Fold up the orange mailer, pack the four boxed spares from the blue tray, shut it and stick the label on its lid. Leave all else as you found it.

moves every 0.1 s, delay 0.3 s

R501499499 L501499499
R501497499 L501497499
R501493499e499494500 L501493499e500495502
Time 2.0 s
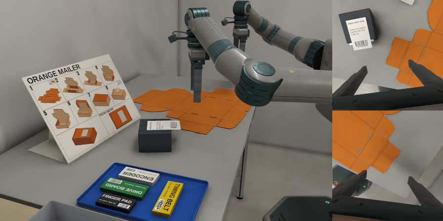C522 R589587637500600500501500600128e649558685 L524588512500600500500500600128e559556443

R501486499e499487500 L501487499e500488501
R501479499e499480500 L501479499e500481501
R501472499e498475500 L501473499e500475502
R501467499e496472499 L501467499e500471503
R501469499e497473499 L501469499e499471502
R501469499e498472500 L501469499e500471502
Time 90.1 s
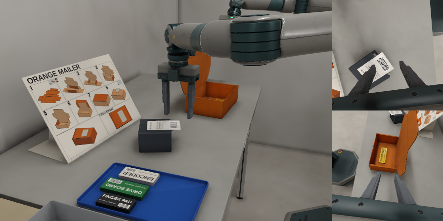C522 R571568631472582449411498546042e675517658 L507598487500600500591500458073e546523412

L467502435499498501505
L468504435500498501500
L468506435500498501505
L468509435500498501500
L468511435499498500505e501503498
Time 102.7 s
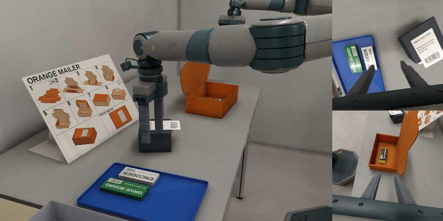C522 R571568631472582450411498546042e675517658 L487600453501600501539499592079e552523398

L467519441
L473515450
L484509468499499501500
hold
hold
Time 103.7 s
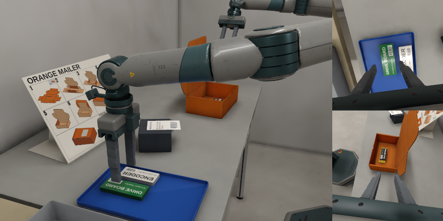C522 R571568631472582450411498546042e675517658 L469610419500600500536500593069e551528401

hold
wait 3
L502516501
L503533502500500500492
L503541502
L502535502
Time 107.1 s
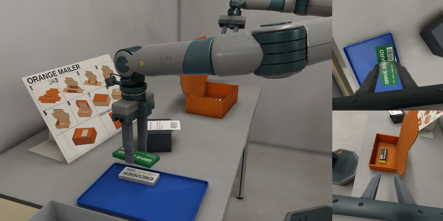C522 R571568631472582450411498546042e675517658 L476607433499600499549501587051e553525397

L537491563500520499500
L536495563500520499500
L536497563500520499500
L536498563501520499500
L537498563501520500500e485501533
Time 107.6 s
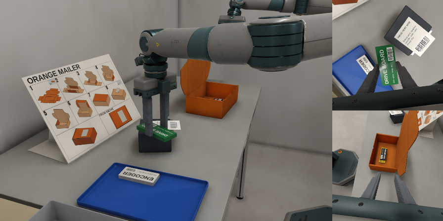C522 R571568631473582450411498546042e675517658 L490599458499600500571501571051e551522400

L537498563501520500500e484500538
L537498563500520500500e484498541
L536498563500520500500
L536498562500520500500
L535497562500520499500
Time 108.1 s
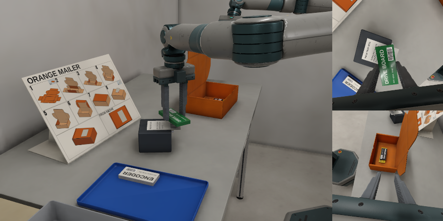C522 R571568631473582450411498546042e675517658 L505598486500600500589500546051e546523411

L536498562500520499500
L536498562501519499500e490502554
L536498563501519500500e492501556
L535498563501520500500e494500559
L535500563501520500500e496501563
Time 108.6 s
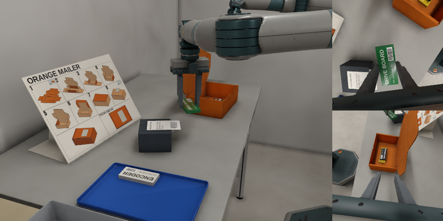C522 R571568631472582450411498546042e675517658 L519598512500600499598500519051e540523430

Re497502499 L535500563501520500500
L534500563501519500500e502501563
L535499562500520500500e506505566
L535501562500520500500e509507566
L534502562500520500500e512505565
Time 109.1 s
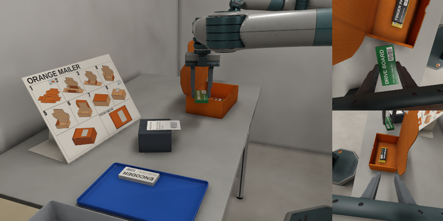C522 R571568631472582450411498546042e675518658 L531598535500600500600500494051e537523453

Re497502499 L533507562501519501500
L531514558501517500500e518512561
L527529549501512500500e519522553
L521545537501507500500e518532542
L513550523
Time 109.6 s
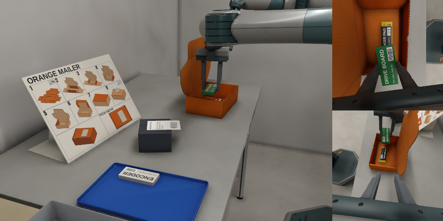C522 R571569632472582450411498546042e675518658 L545599561501600499594499467051e541524479

L507545512
L503530504
L502515500
hold
hold
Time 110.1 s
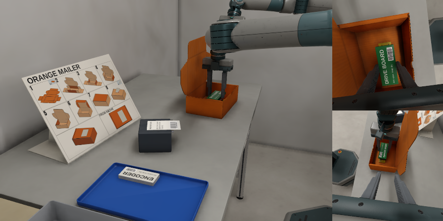C522 R571568632472582449411498546042e675518658 L554615579501600499589499454051e547534495

hold
L501501499500500500514
L501501499500500500512
hold
hold
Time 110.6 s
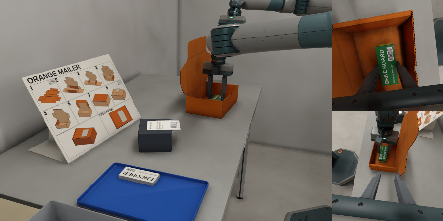C522 R571568632472582449411498546042e675518658 L554618579500600500589500454051e547536496

L500494498
L499475495
L496455491
L490444479
L483446466e485469469
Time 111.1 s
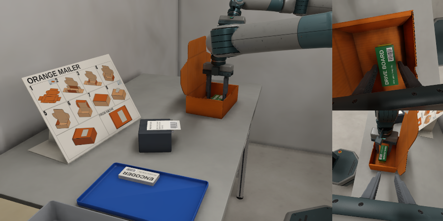C522 R571568632472582449411498546042e675518658 L555619580500600500589500454063e548536496

L477460452e483476456
L471475443e483484446
L468488437e485493441
L467495434e487497438
Re497500500 L467497434e490497438
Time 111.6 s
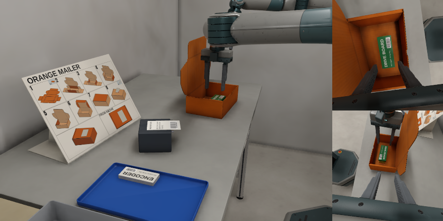C522 R571568632472582449411498546042e675517658 L550600571499600500589501454063e543526486

L467499433
L467498434
L467500433
L466500434499499499500
L465500434499498500508
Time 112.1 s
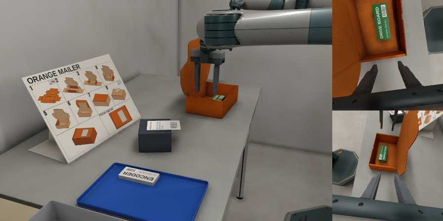C522 R571568632472582449411498546042e675517658 L536597545500600500589501454063e537523460

L466500435500498500500e507497447
L466500435500498500515
L466499435500498500500
L466499434500498500522
L466500435500498500500
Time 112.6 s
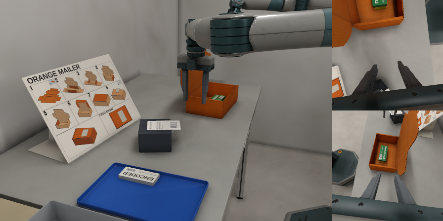C522 R571568631472582449411498546042e675517658 L523598518500600500589500455063e539523435

L466500434499498500507e514498460
L466501435499498500500
L465500435499498500507
L465500435500498501500
L465500435500497501507
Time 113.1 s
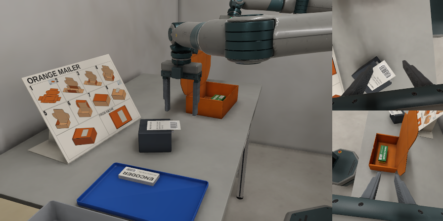C522 R571568631472582450411498546042e675518658 L508598492500600501591500458092e544523415

L466503435e512500477
L467507436499498500507e509501484
L467513437499498500500e507502488
Re497499499 L468519439499498501513
L468525440500498501500
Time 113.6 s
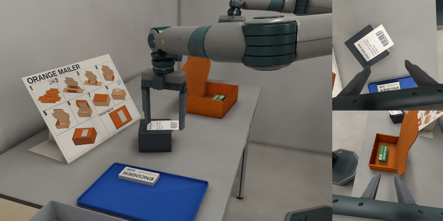C522 R571568631472582450411498546042e675518658 L494599465500600500592500461106e550523402

L470526445500498501500
L480521460
L490512479
hold
hold
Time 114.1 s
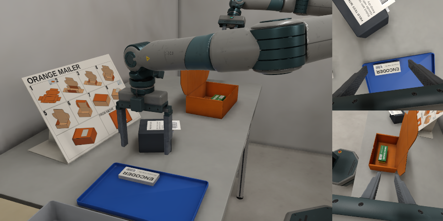C522 R571568631472582450411498546042e675517658 L481607441501600500593499463126e553524398

L501498500
hold
L500508499
L499526499
L499538499500500500496
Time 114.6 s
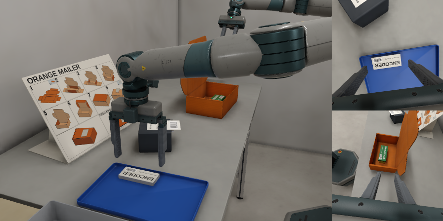C522 R571568631472582450411498546042e675517658 L478610435500600500593500464126e553526398

L499539499
L500528499
hold
L501505500
hold
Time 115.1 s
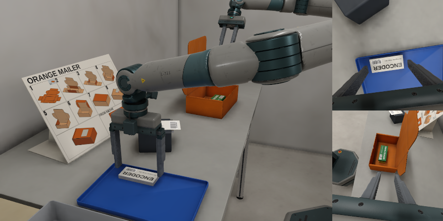C522 R571568631472582450411498546042e675517658 L477618435501600500593499464122e552530400

hold
hold
L502498500500500500460
L502498500500500500460
L502498500500500500460
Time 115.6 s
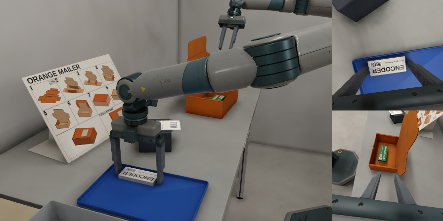C522 R571568631472582450411498546042e675517658 L477624435500600500593500464122e551532401

L501498500500500500490
L501498500500500500490
L501498500500500501490
hold
hold
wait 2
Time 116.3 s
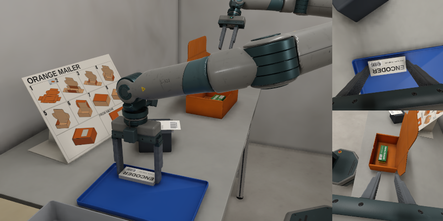C522 R571568631473582450411498546042e675517658 L477624435500600500593500464109e552532401

hold
L504476505
L507455511500498500500
L514441523500493500500
L521443535500488499500
L528453547500484499500e496481504
L531462555500482499500e494484509
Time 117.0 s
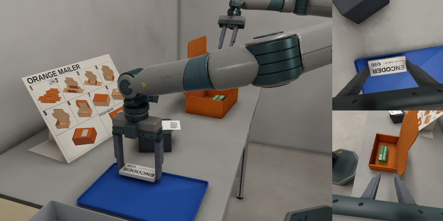C522 R571568631473582450411498546042e675517658 L477619436499600500593501464109e552530399

L534474560500481500500
L536483562500480499500
L537491564500479499500
L538495565500479499500
L538497565500479500500
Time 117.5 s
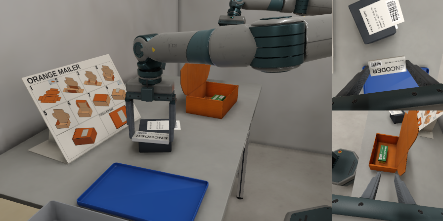C522 R571568631473582450411498546042e675517658 L487600454499600500599501484109e552523399

L538498565500480500500e484500535
L538498565501479500500e484501538
L538498565501479500500e484499541
L538498565501479500500
L537498564500480500500
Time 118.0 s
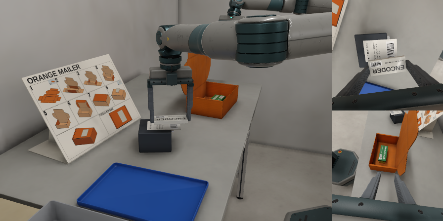C522 R571568631473582450411498546042e675517658 L500598478499600499599501511109e547523408

L537498564500479500500
L537498564500479500500e487501556
L537498565501479500500
L537498565501480500500
L537499565501481500500
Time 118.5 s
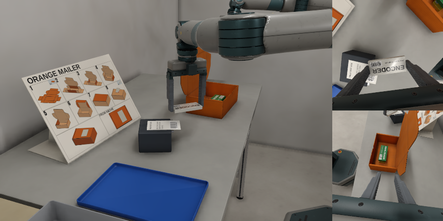C522 R571568631473582450411498546042e675517658 L516598507500600499591501542109e541523426

L536499565501482500500
L536500565501482500500e500502564
L535500565501482500500
L536500565501482500500
L535501565500482500500
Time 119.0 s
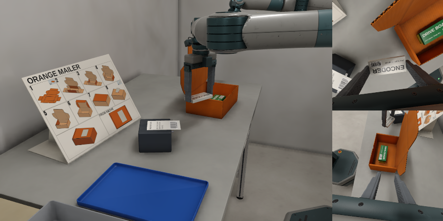C522 R571568631472582450411498546042e675518658 L531598534500600499575501566109e537524449

L535503564501482500500
L534508563501482500500e517507565
L531522556501486501500
L526535547
L518544532
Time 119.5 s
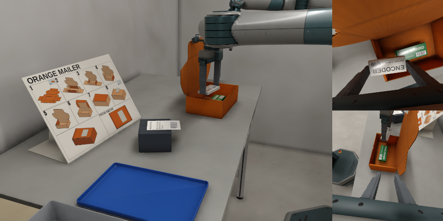C522 R571568632472582449411498546042e675517658 L545599561500600499556501583109e540525476

L510543517
L504530506
hold
L501504499
hold
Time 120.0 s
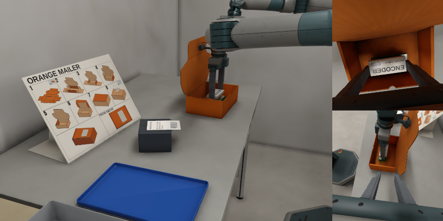C522 R571568632472582449411498546042e675517658 L554612579500600499545501589109e547533495

hold
hold
L501501498500500500514
L501501498500500500512
L500500498
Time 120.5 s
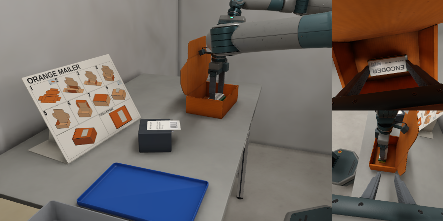C522 R571568631472582449411498546042e675517658 L554615580500600500545500589109e547535495

hold
L500489497500502500500
L499473495500504500500
L498462493500509500497
L496460491500515500500e495476495
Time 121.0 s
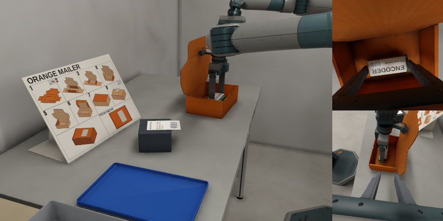C522 R571568632472582449411498546042e675517658 L555616580500600500545500589121e547535495

L495464487499520500491e495478493
L493466485499523500500e494477488
L491469482500524500492
L491470480500525499500
L489471478500525499492
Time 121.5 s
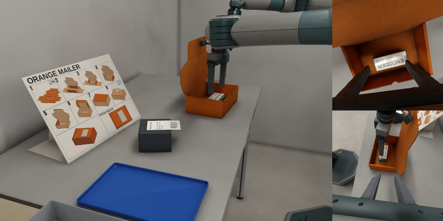C522 R571568632472582449411498546042e675517658 L553604577500600500558500582109e545528492

L488472476499524499500
L487473474499524500493
L486473474500524500500
L486473473500524500492
L486473473500525500500
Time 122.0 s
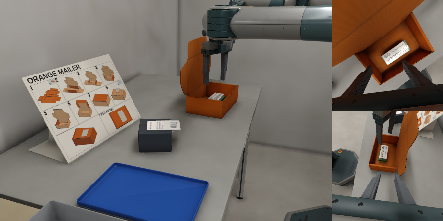C522 R571568632472582449411498546042e675517658 L550593570500600500580500560093e542521484

L486473474500525500492
L486474474499524500500
L486475476499524500493e497487479
L484475478500524500500e498486483
L484477481500524500493
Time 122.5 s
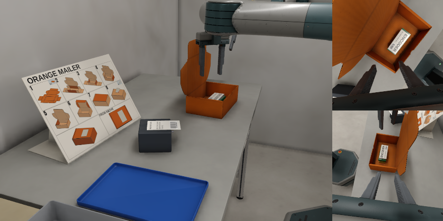C522 R571568632472582449411498546042e675517658 L543581559500600500597500525070e539515474

L483480484500524500500
L483481489500524501496
L481483493500525501500
R492499503 L480485497500524501496
R476500511 L477487500500523501500
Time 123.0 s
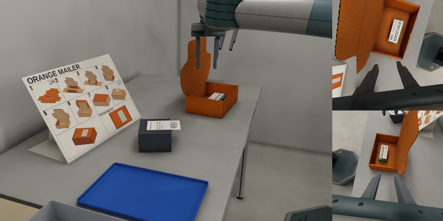C522 R571568631472582449411498546042e675517658 L537572551500600500600500491056e538510466

R463507512500499500500 L469489507500519501496
R458519505 L456492515
R466522498 L456495517
R480517495 L470497512e504497523
R492507497 L487498506
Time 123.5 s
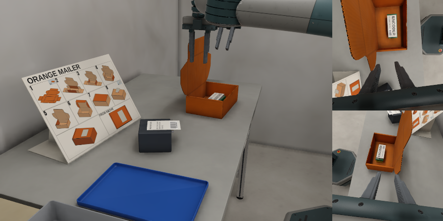C522 R565569634473582449411498546042e668518656 L528566550499600501591501460044e539508466

hold
hold
hold
hold
L500500499
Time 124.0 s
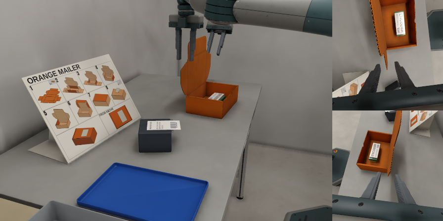C522 R556575634473582449411499545042e659521652 L517565555499600500589501455044e540507473

R500499498 L500500498
L500500497
hold
hold
hold
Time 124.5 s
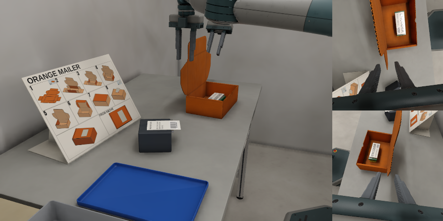C522 R556575634473582449411498545042e659521652 L516565555498600501590502455044e540507473

hold
R494510492499500498500 L497512500499501498500
R488520486498500497500e475510487 L494525502498501496500
R486529481e476513487 L495535502
R488529481499500498500 L497536501
R493520486 L500525499
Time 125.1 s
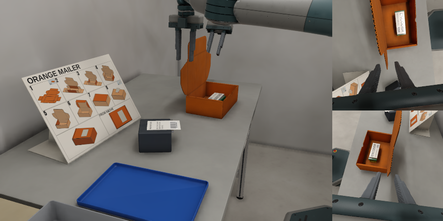C522 R556575634473582449411499545042e658521652 L516566555499600500589501455044e540508473

hold
hold
hold
R501500499 L501500499
R500500499500500500460 L500500499500500500460
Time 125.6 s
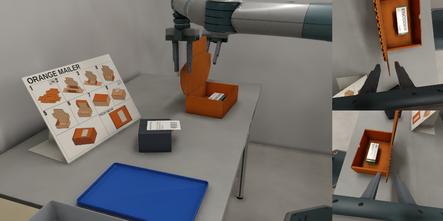C522 R551585628476582447411502545042e652525648 L514577556502600499589497455044e540515475

R501499499500500500460 L501500499500500500460
R501499499500500500462 L501499499500500500476
hold
hold
hold
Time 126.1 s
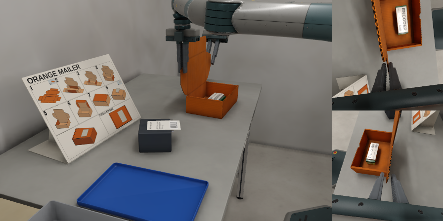C522 R551585627476582447411502545007e652525648 L514578555502600499589498455002e540515475

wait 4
R502498499 L502498499
hold
hold
hold
R503498497501504501500 L503498498501496501500
R506499496502508502500 L506498497501492502500
R508499495502512503500 L508498496502488503500
